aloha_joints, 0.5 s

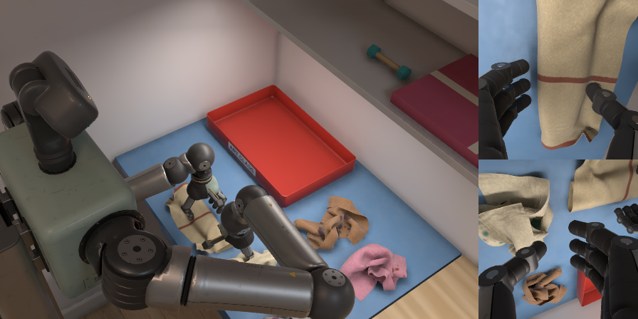R joints 78 43 -97 130 -64 -28 84, 418 -77 132, 24 30 -93, 6 95 32, 26, tips 0 -23 145, 23 20 147, 0 21 147, -23 21 147. L joints 1 0 -17 111 1 -112 12, 436 127 38, -1 0 -100, -100 7 1, 64, tips 0 42 145, 23 -40 147, 0 -40 146, -23 -40 147. Torso joints 800. Base. Camera -92 -763 1349, 41 55 -73, 81 -59 1
[0.016, 0.002, -0.295, 1.935, 0.013, -1.958, 0.210, 0.51, 0.000, 0.042, 0.145, 0.023, -0.040, 0.147, 0.000, -0.040, 0.146, -0.023, -0.040, 0.147, 1.361, 0.756, -1.686, 2.266, -1.110, -0.488, 1.462, 0.20, 0.000, -0.023, 0.145, 0.023, 0.020, 0.147, 0.000, 0.021, 0.147, -0.023, 0.021, 0.147, 0.800, 0.000, 0.000, 0.000]

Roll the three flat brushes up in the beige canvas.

[0.006, 0.005, -0.298, 1.909, 0.014, -1.923, 0.212, 0.51, 0.000, 0.042, 0.145, 0.023, -0.040, 0.147, 0.000, -0.040, 0.146, -0.023, -0.040, 0.147, 1.361, 0.756, -1.685, 2.266, -1.109, -0.488, 1.461, 0.21, 0.000, -0.024, 0.145, 0.023, 0.021, 0.147, 0.000, 0.022, 0.147, -0.023, 0.021, 0.147, 0.800, 0.000, 0.000, 0.000]
